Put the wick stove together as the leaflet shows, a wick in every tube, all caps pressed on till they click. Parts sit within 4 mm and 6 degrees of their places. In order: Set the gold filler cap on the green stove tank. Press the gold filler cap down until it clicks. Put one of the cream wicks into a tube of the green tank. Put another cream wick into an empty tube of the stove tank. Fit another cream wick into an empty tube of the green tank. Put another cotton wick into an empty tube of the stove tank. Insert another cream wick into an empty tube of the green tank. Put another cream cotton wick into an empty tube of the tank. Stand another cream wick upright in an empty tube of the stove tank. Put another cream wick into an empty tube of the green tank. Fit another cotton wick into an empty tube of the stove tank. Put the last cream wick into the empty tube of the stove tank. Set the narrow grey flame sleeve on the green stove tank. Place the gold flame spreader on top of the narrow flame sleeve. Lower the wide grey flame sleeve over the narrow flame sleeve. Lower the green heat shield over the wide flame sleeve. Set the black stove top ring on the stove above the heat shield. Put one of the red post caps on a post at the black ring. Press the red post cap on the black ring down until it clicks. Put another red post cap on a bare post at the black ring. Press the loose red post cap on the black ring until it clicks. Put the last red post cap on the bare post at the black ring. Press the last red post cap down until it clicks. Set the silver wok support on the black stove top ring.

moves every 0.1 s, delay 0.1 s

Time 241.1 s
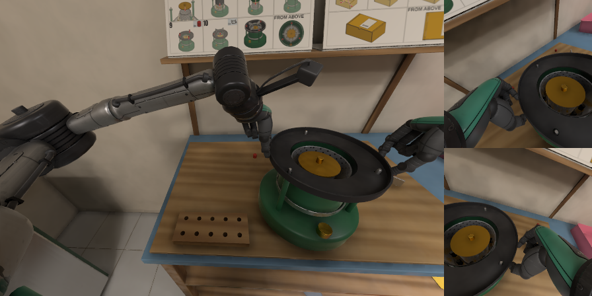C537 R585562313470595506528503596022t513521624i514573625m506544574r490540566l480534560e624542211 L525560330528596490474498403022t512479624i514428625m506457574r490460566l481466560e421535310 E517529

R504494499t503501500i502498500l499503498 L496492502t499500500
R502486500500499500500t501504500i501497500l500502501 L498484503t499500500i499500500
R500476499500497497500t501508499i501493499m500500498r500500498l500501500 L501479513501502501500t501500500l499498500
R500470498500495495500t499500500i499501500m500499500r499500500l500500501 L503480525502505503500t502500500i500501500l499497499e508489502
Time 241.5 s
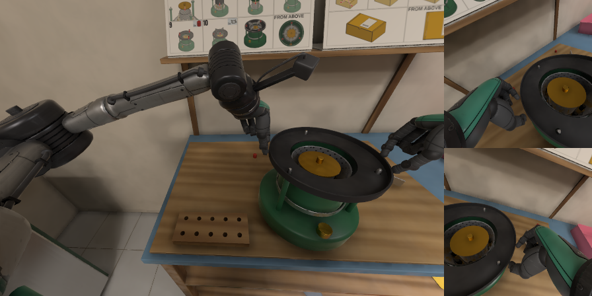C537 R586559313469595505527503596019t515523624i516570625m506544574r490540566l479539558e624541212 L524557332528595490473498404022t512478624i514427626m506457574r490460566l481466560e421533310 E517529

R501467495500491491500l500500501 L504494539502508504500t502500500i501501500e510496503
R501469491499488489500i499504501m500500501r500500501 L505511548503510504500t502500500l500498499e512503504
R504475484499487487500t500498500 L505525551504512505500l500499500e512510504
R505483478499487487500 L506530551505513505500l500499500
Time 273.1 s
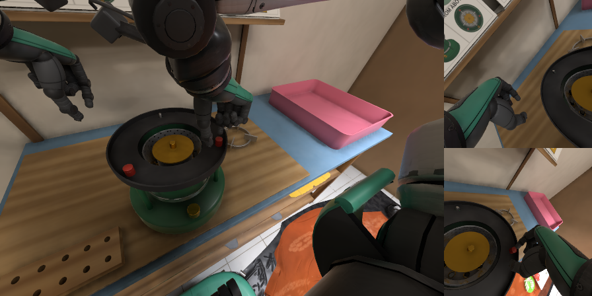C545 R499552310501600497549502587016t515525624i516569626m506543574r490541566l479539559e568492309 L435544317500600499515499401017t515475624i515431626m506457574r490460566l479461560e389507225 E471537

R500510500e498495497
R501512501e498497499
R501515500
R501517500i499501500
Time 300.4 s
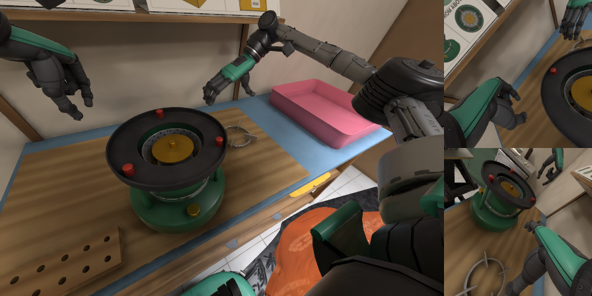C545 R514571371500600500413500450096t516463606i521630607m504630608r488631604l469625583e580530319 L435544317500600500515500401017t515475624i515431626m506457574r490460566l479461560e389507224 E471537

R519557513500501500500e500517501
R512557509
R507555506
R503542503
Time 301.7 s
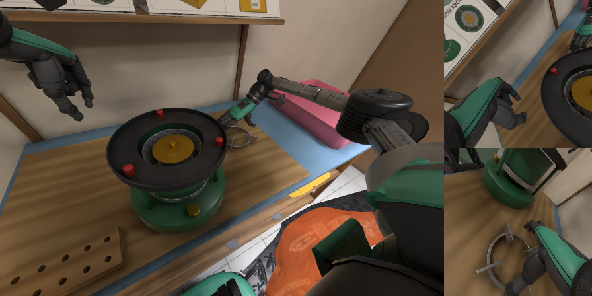C545 R522605376500600499413499451096t516463606i521630607m504630608r488631604l469625583e578541320 L435544317500600500515500401017t515475624i515431626m506457574r490460566l479461560e389507225 E471537

R502522500
R501514501
hold
R500502501
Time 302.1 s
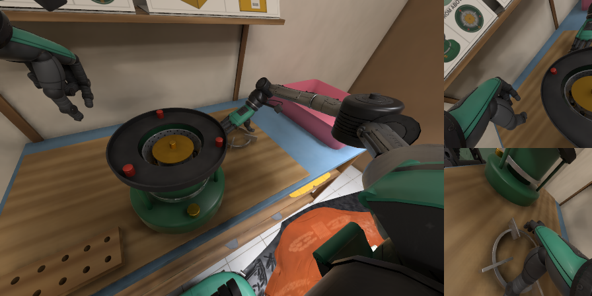C545 R522611376500600498413499451096t516463606i521630607m504630608r488631604l469625583e577544320 L435544317500600500515500401017t515475624i515431626m506457574r490460566l479461560e389507224 E471537

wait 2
Rt499505506i500495505m500495505r500495505l502496505
hold
Rt500504504l502495505
Rt500503502i500495504m500495504r500495504l501495505
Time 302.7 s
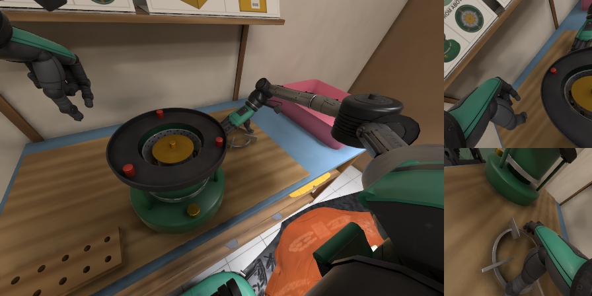C545 R522611376500600499413499451096t515468611i521625611m504626612r488626608l471621588e577544320 L435544317500600500515500401017t515475624i515431626m506457574r490460566l479461560e389507224 E471537

Rt500503502i500495504m500495504r500495504l501496504
Rt500503502i500495504m500495504r500495504
Ri500495504m500495504r500495504l500497503
Rt500498498m500499500r500495504l500496504
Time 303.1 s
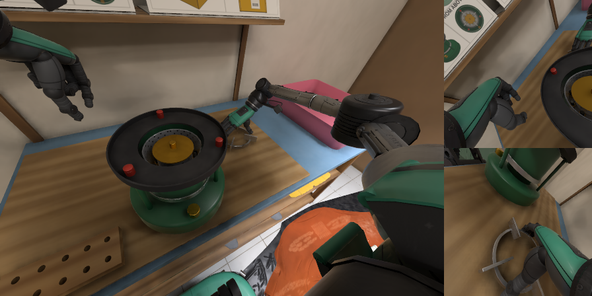C545 R522611376500600499413499451096t515470613i521620615m504621616r488621613l472617593e577544320 L435544317500600500515500401017t515475624i515431626m506457574r490460566l479461560e389507225 E471537

Rt500504502i500497501m500498500r500495503l500496504
Rt500512507i500495502m500497500
Rt500517509i500491503m500495501
Rr500497501
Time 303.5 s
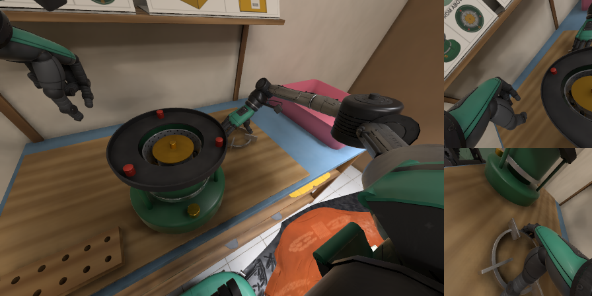C545 R522611376500600499413499451096t515472614i521618616m504620617r488616616l472612596e577544320 L435544317500600500515500401017t515475624i515431626m506457574r490460566l479461560e389507225 E471537

Rt500515507i499489505m500492503r500496502l500498501
Rt500515506i499488505m500491503l500497502
Rt499514505r500496502
Rr500495502
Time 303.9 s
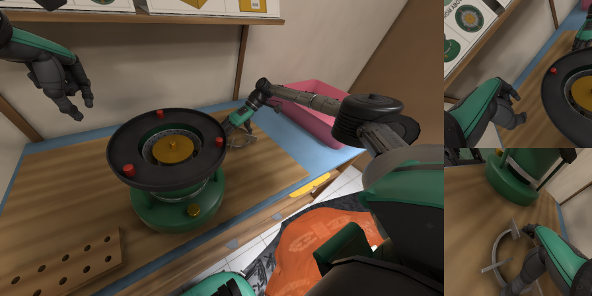C545 R522611376500600499413499451096t517475616i521618617m503619617r487616616l472610598e577544320 L435544317500600500515500401017t515475624i515431626m506457574r490460566l479461560e389507225 E471537

hold
Rt496511504i500486505m501491503r501494502
R500496501
R500485501499501500500e503491500
R500469501500503500500t495509503m501490503e509484498
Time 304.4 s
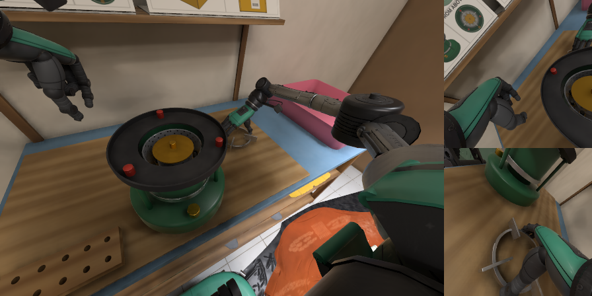C545 R522609376500600498413499451096t516476617i521618616m504620617r488617616l472609599e577543320 L435544317500600500515500401017t515475624i515431626m506457574r490460566l479461560e389507224 E471537

R499454499500506500500e514481496
R497444497500508500500e517480492
R496441495500509500500t496508503i499485506m501489503r501493503e517481491
R494441493500510501500e517482490
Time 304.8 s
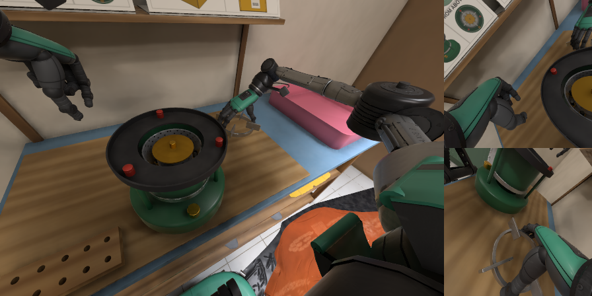C545 R521589375500600499408500460096t516476617i521618616m504620617r488617616l472609599e583535317 L435544317500600500515500401017t515475624i515431626m506457574r490460566l479461560e389507224 E471537

R491443490499511501500e514485492
R488444486499512500500t496507502i499485506m501490503r501492503e513484491
R485446482500512500500
R482449476500512500500
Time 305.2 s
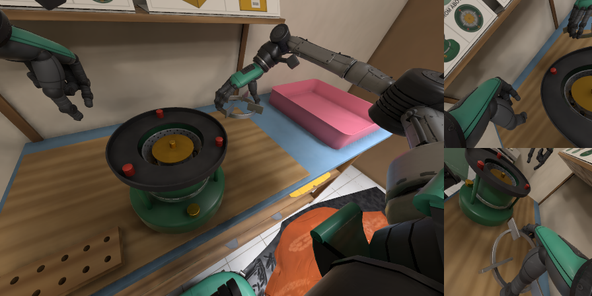C545 R516566369500600499403500475096t516476616i521618617m504619618r488616617l472609599e589529313 L435544317500600500515500401017t515475624i515431626m506457574r490460566l479461560e389507224 E471537

R478456470499512500500
R474463465499513500500
R470471460500513501500i499484506r501491503
R468480456500513500500e506492493
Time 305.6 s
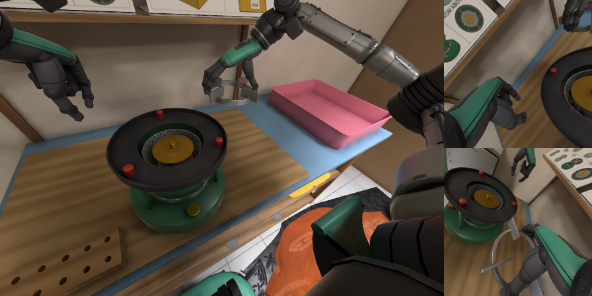C545 R506551356500600500400500493096t516476617i521618617m504620618r488616617l472609599e593526311 L435545317500600500515500401017t515475624i515431626m506457574r490460566l479461560e389507224 E471537

R467488454499512500500e504492495
R466494453499512500500e500493499
R466499453499512501500e497494501
R465500453500511501500e492491504
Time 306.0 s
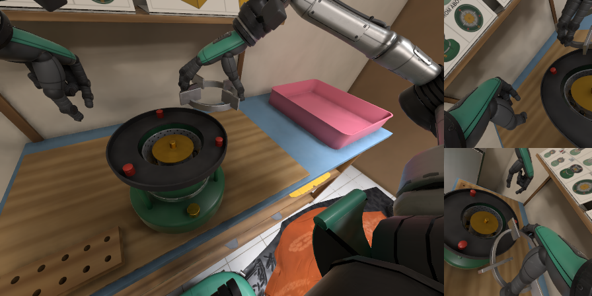C545 R493548337500600500400500510096t516476617i521618617m504619618r488616617l472609599e593523310 L435544317500600500515500401017t515475624i515431626m506457574r490460566l479461560e389507224 E471537

R466503453500510500500t497507502i499483506m501489503e487488507
R467507454499510500500e483487509
R469512457499509501500e480486509
R476517467499507501500
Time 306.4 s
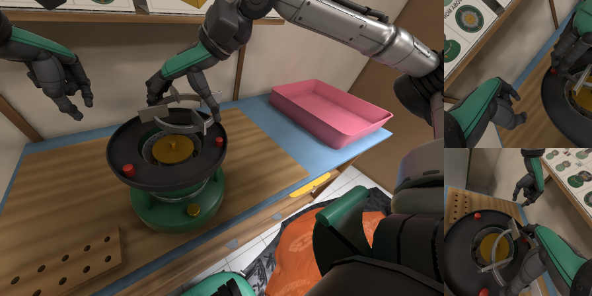C545 R479551318500600501403500523096t517476617i522618617m504619618r488616617l472609599e587518313 L435544317500600500515500401017t515475624i515431626m506457574r490460566l479461560e389507225 E471537

R486517481
R495514493500502500500
R499508498t494508502i499482506r501491503
R500503500
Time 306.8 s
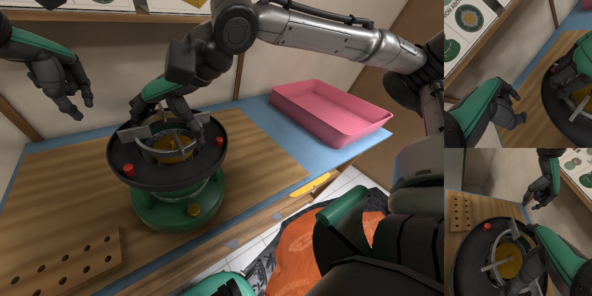C545 R475556312500600501404500527096t517476617i522618617m504619618r488616617l472609599e584517314 L435544317500600500515500401017t515475624i515431626m506457574r490460566l479461560e389507224 E471537

hold
hold
hold
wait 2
R502501501
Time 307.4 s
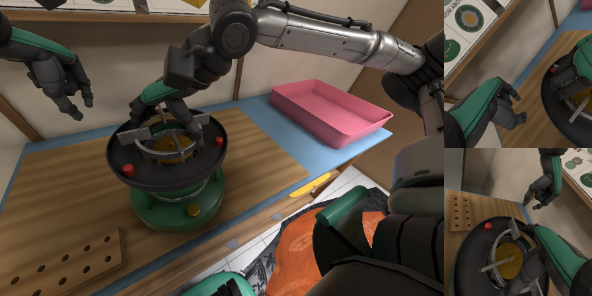C545 R475556312500600501404499527096t517476617i522618617m504619618r488616617l472609599e584517315 L435544317500600500515500401017t515475624i515431626m506457574r490460566l479461560e389507224 E471537

R502503501499499501500
R502506501
R501508501
R501508501
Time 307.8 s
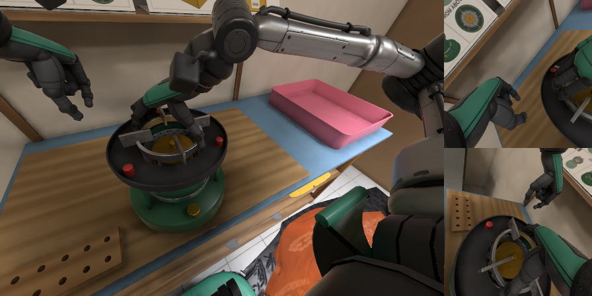C545 R475559312499600500404499526096t517476617i522618617m504619618r488616617l472609599e585519314 L435544317500600500515500401017t515475624i515431626m506457574r490460566l479461560e389507224 E471537

R501508501
R501506501
R501504501
Rt494508503m502490503r502491503
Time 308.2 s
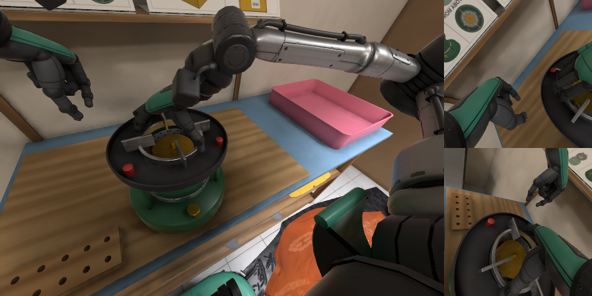C545 R476561312499600500404499526096t517476617i522618617m504619618r488616617l472609599e585520315 L435544317500600500515500401017t515475624i515431626m506457574r490460566l479461560e389507224 E471537

R501502501
hold
hold
Rt499507503i498487505m501492502r501493503 L499496500t500503500i500498499
